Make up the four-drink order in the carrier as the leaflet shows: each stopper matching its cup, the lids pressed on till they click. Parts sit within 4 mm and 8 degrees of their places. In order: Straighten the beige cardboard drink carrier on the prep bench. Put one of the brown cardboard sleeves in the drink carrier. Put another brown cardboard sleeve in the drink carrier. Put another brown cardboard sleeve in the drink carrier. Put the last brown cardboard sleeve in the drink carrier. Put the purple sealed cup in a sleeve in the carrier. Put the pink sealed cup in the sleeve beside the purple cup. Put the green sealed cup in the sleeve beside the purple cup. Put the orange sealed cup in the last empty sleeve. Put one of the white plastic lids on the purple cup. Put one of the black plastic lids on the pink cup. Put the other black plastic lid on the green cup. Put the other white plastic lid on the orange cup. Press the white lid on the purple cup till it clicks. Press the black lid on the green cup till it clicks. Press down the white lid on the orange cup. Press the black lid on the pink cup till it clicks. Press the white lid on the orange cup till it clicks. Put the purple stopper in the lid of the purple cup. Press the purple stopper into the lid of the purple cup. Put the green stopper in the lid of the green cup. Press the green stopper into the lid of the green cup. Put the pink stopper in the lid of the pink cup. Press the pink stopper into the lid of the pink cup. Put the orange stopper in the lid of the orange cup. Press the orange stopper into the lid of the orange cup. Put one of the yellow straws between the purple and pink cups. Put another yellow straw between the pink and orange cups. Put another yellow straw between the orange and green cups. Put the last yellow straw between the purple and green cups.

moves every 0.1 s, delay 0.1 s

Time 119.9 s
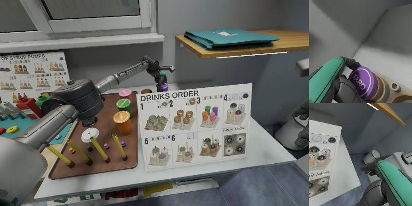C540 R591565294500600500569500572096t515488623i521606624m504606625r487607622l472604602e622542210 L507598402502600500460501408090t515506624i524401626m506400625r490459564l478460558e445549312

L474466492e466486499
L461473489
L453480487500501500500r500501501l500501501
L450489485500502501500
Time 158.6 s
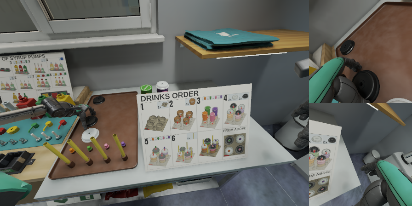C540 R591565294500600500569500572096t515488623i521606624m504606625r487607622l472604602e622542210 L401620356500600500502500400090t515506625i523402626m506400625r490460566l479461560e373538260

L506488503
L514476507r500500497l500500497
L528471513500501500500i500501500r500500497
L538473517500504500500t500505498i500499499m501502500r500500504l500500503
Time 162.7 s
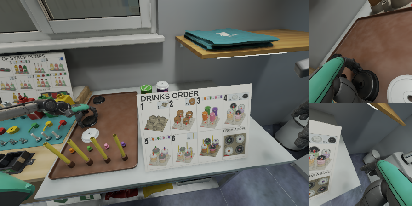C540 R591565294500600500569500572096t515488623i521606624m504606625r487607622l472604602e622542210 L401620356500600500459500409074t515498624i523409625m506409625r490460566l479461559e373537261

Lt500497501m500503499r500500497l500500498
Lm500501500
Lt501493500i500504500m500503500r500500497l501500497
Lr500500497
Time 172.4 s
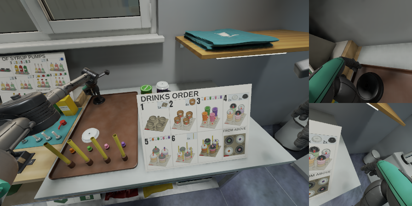C540 R592565294501600500569500572096t515488623i521606624m504606625r487607622l472604602e622542210 L396614406500600500576500434091t515506624i524400625m507400625r490460566l478461559e413554305

L500513500
L500507499
hold
hold
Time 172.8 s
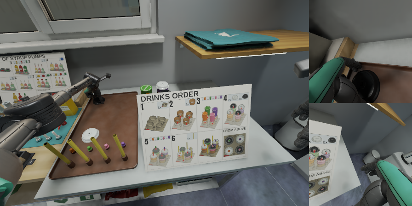C540 R591565294501600500569500572096t515488623i521606624m504606625r487607622l472604602e622542210 L396619406500600500576500434091t515506624i524400625m507400625r490460566l478461559e415556305

hold
Lt500495500i500507500m500506500
Lt500489500i500513500m500511500
L500500500t500489500m500511500
Lt500497500m500505500
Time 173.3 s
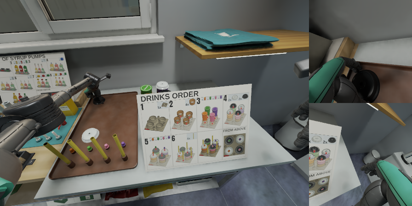C540 R591565294500600500569500572096t515488623i521606624m504606625r487607622l472604602e622542210 L396619406500600500575500434080t515501625i524407625m507406625r490460566l478461559e415556305

L500500500m500499500
Lt500495501i499504501m500501500r500500498l501500499
L504493499t500493501i499503501r500500497l501500497
L512481496m500502500
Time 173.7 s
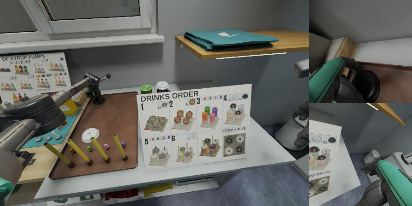C540 R591565294500600500569500572096t515488623i521606624m504606625r487607622l472604602e622542210 L396619406500600500575500434073t515498625i524411625m507410625r490460565l479461559e415556305

L523472492501504500500t501495500i500504500r500500497l500500497
L535470487501510500500r500500497e468487485
L542473485500515499500l500499498e473489486
L543476486499517499500e481491489
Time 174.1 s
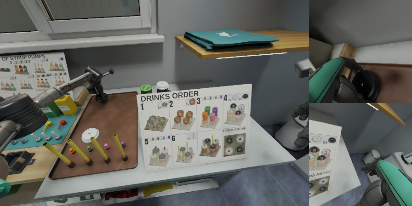C540 R591565294500600500569500572096t515488623i521606624m504606625r487607622l472604602e622542210 L407609402499600501569501428072t515498625i524411625m507410625r491460561l479461555e406552301

L540478489499519500500r499499499l500499499
L537480491500520500500
L534481493500519499500
L533482494500519499500
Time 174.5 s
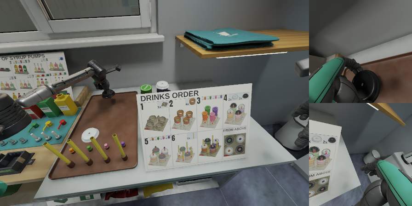C540 R591565294500600500569500572096t515488623i521606624m504606625r487607622l472604602e622542210 L423600397499600501548501412072t515498625i524411625m507410625r490459560l478460554e399549297

L531483495500519500500
L531484496500519500500
L531485497500519500500
L531485498500519499500
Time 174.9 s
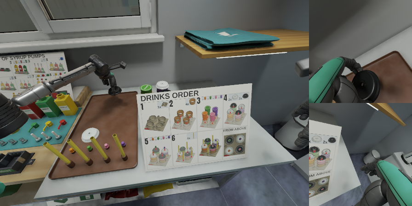C540 R591565294500600500569500572096t515488623i521606624m504606625r487607622l472604602e622542210 L436594395500600500524500403072t515498625i524411625m507410625r490459560l478460554e398548297

L530485499500519499500
L531485499500519500500
L532485500500519500500e509494507
L533485500500519500500
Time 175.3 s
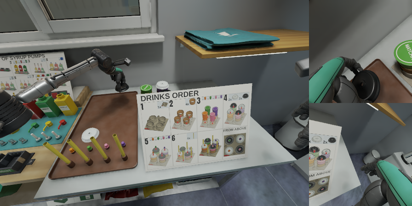C540 R591565294501600500569500572096t515488623i521606624m504606625r487607622l472604602e622542210 L448588394500600500496500400072t515498625i524411625m507410625r490459560l478460554e400547298

L534484502500519499500
L537485503500519499500
L541483505500519500500
L545482506500518500500
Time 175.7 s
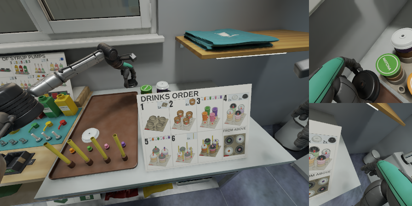C540 R592565294501600500569499572096t515488623i521606624m504606625r487607622l472604602e622542210 L463582395500600500470500405072t515498625i524411625m507410625r490459560l478460554e406546303

L545485507500515500500
L540492507500509500500
L528497506
L513499503501501499500
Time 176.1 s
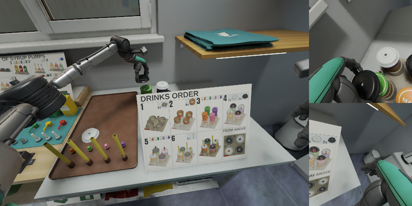C540 R591565294501600500569500572096t515488623i521606624m504606625r487607622l472604602e622542210 L480577398500600499453499412072t515498625i524411625m507410625r490459560l478460554e419544309

hold
hold
hold
hold
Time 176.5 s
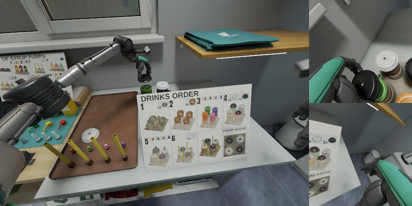C540 R592565294501600500569499572096t515488623i521606624m504606625r487607622l472604602e623542210 L482577398500600500453501412072t515498625i524411625m507410625r490459560l478460554e422544310

L501514501
L501527501499500501500e501507500
L501534501e501508500
L500530501
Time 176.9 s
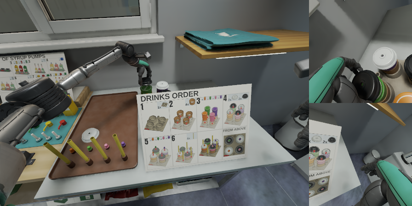C540 R591565294500600500569500572096t515488623i521606624m504606625r487607622l472604602e622542210 L482584399500600499453499412072t515498625i524411625m507410625r490459560l478460554e422546310

L500524500
L500517499
L500508499
Lt499494500i500504500m500502500r500499499
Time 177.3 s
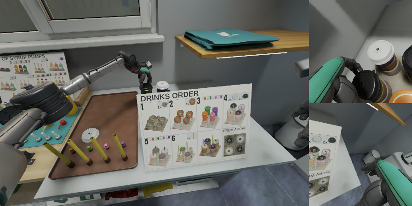C540 R591565294501600500569500572096t515488623i521606624m504606625r487607622l472604602e622542210 L482592399500600500453500412071t515497625i524411625m507411625r490459560l478460554e422549309

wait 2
Lt500496500i500503500m500501500
Lt500499500i500501500
Lt500501500i500499500m500499500
Li500498500m500498500
Lt500502500i500498500m500497500
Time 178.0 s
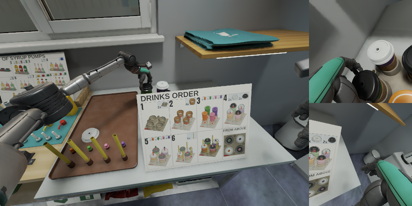C540 R591565294500600500569500572096t515488623i521606624m504606625r487607622l472604602e622542210 L482592399500600500453500412072t514498624i524411625m507411625r490458559l478460554e422549309

Lt500502500i500498500m500497500
Lt501506500i500493500m500494500r500501501l500500501
Lt501508500i500490500m500492500r500502503l500501502
Lt501505500i500493500r500502503l501502503
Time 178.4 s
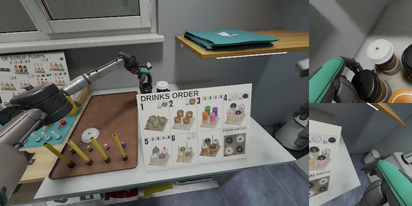C540 R591565294500600500569500572096t515488623i521606624m504606625r487607622l472604602e622542210 L482593399500600499453499412080t514501624i524406625m507406625r490459559l478460554e422549309

Li500498500r500501503l501501503
L500497500r500500502l501501502
L498484499r500500502l500500502
L493470496500499500500r500500502
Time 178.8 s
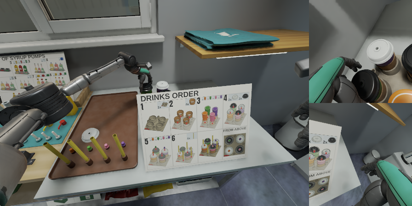C540 R591565294500600500569500572096t515488623i521606624m504606625r487607622l472604602e622542210 L482593399500600499453499412091t515506624i524400625m507400625r490460563l479461557e422549309

L477469488500495500500
L463478480500491500500r500499502l500500501
L456490476500486500500
L459497476500483500500
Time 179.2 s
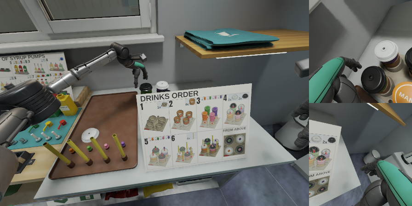C540 R591565294500600500569500572096t515488623i521606624m504606625r487607622l472604602e622542210 L474582394500600500459500409091t515506624i524400625m507400625r490460565l478461559e413546306

L465504478500481500500
L470508479499480500500
L473511480499480501500
L474510481499481501500e482497485
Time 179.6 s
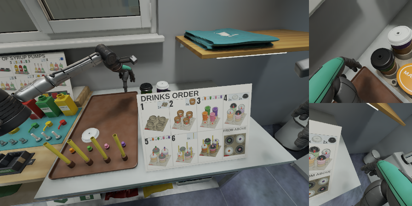C540 R591565294500600500569500572096t515488623i521606624m504606625r487607622l472604602e622542210 L459583385500600500483500401091t515506624i524400625m507400625r490460566l478461559e399546298

L475511481499481500500
L476510481500481500500
L477510480500481500500
L478510480499481500500
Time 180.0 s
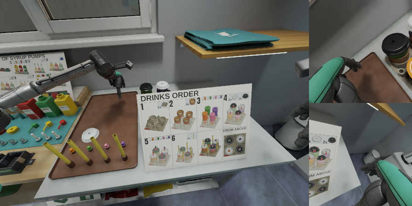C540 R591565294500600500569500572096t515488623i521606624m504606625r487607622l472604602e622542210 L449588377500600500511500401091t515506624i524400625m507400625r490460566l478461559e392545292

L479510480499481500500
L480511480499481501500
L480510480500480501500
L480511479500480500500
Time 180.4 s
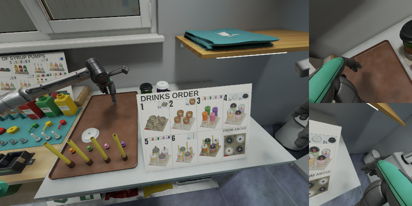C540 R591565294500600500569500572096t515488623i521606624m504606625r487607622l472604602e622542210 L440592369500600500537500407091t515506624i524400625m507400625r490460566l478461559e387545287

L480511478500481500500
L479511478499481500500
L479512476499481500500
L479513475499481500500
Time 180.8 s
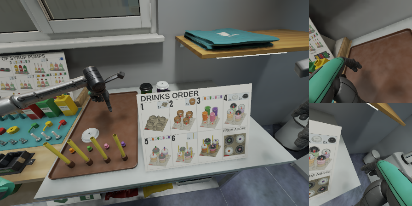C540 R591565294500600500569500572096t515488623i521606624m504606625r487607622l472604602e622542210 L431597361500600500561500421091t515506624i524400625m507400625r490460566l478461559e384545282

L478514472500481501500
L478515470500481501500
L476517465499481500500
L475519462499482500500
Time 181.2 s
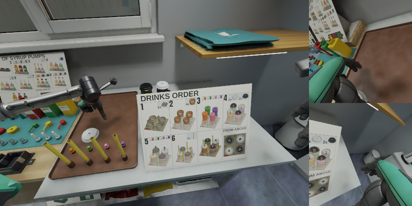C540 R591565294500600500569500572096t515488623i521606624m504606625r487607622l472604602e622542210 L422602349500600501580501440091t515506624i524400625m507400625r490460566l478461559e380545276

L476520463500488500500
L481519469500494500500
L489512482
L496505493
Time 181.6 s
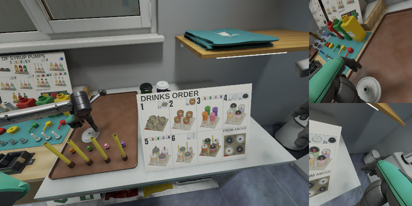C540 R591565294500600500569500572096t515488623i521606624m504606625r487607622l472604602e622542210 L413610335500600501590500456091t515506624i524400625m507400625r490460566l478461559e375541267

hold
hold
L501510500
L501521499
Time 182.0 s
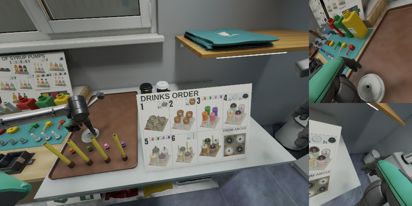C540 R591565294500600500569500572096t515488623i521606624m504606625r487607622l472604602e622542210 L412612333500600500590500456091t515506624i524400625m507400625r490460566l478461559e374540266

L501523499
L500517500
L500509500
hold
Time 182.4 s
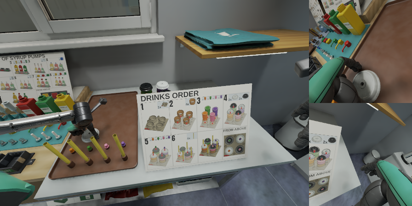C540 R591565294501600500569500572096t515488623i521606624m504606625r487607622l472604602e622542210 L412619333500600500590500456091t515506624i524400625m507400625r490460566l478461559e375542268

hold
hold
Lt500496500i500503500m500503500
Lt500491500i500509500m500509500
Lt500490500i500509500m500508500
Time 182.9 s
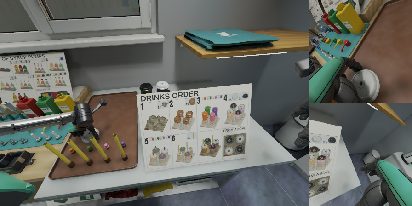C540 R591565294500600500569500572096t515488623i521606624m504606625r487607622l472604602e622542210 L412620333500600500590500456087t516504624i524402625m507401625r490460566l478461559e375543268

Lt500495500i499502500m500503500r500500499l501499499
Lt500493500i499503500m500504500r500500497l501499498
Li500504500m500505500l501500497
L501498501r500500497l500500497
